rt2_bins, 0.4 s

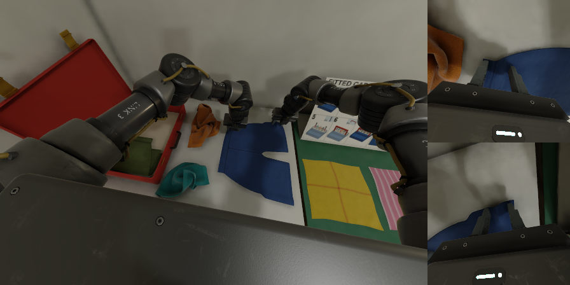R 690 -248 817, 26 0 -97, 0 -100 0, 39. L 608 -11 817, 26 0 -96, 0 -100 -1, 45. Base. Head 10 58. Camera 117 12 1442, 52 9 -85, 17 -98 0

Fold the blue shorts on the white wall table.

0 128 133 128 128 128 128 201 128 123 128 128 128 128 196 128 128 128 128 128
